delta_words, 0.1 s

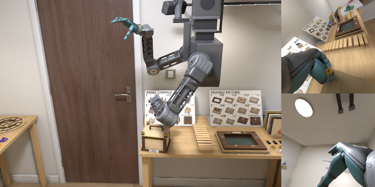R -125 157 1530, -61 34 -71, -48 -88 -1, 96, tips 15 -12 123, 21 106 124, 4 106 125, -13 107 122. L 182 845 1627, -2 100 1, -85 -1 -53, 28, tips 15 -25 125, 24 -68 126, 7 -68 125, -10 -40 66. Base. Camera 992, -1 35 94, 100 3 0

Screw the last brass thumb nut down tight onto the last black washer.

Rt500500500 L down 1 ccw 9 close 2t500497500i500504500m500503500r500500500 B500500500
